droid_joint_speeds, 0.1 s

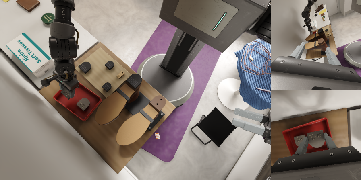R joints 104 33 -126 81 -53 1 -35, 668 -342 881, 31 -3 -95, -10 -99 0, 53. L joints 134 70 -123 111 -22 49 -136, 480 263 1194, 11 -91 -41, -75 20 -63, 70. Torso joints 691. Camera 744 35 1686, -31 -13 -94, -55 84 6

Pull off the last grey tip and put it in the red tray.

[-0.06, -0.01, -0.01, -0.03, 0.05, -0.03, -0.01, 0.63, 0.00, 0.00, 0.00, 0.00, 0.00, 0.00, 0.00, 0.36, -0.001]
